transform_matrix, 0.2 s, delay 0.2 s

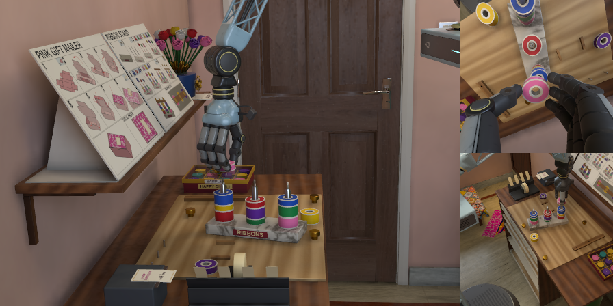R 752 -22 214, 2 2 -100, 63 78 3, 50, tips 0 -39 176, 30 30 178, 0 35 179, -30 30 178. Camera 799 1703 680, -3 -97 -25, -100 5 -4
matrix: -0.776 0.630 0.017 0.752 0.631 0.776 0.021 -0.022 0.000 0.027 -1.000 0.214; gripper: 0.050; thumb: 0.000 -0.039 0.176; index: 0.030 0.030 0.178; middle: 0.000 0.035 0.179; ring: -0.030 0.030 0.178

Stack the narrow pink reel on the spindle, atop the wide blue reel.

matrix: -0.776 0.630 0.022 0.762 0.630 0.776 0.023 -0.015 -0.002 0.032 -0.999 0.205; gripper: 0.034; thumb: 0.000 -0.032 0.174; index: 0.030 0.028 0.177; middle: 0.000 0.027 0.177; ring: -0.030 0.028 0.177
